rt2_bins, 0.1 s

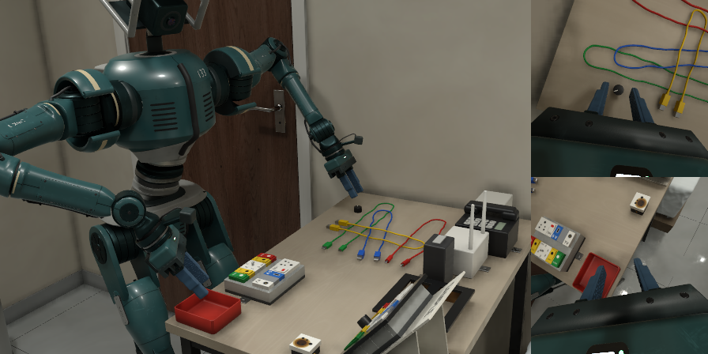R 402 -205 126, 37 44 -82, 76 -65 -1, 50. L 219 528 64, 48 15 -86, 29 -96 -1, 37. Base. Camera 1262 -824 691, -69 65 -32, 70 71 -6

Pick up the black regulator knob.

0 128 128 128 128 128 128 139 129 128 120 128 128 125 168 128 128 128
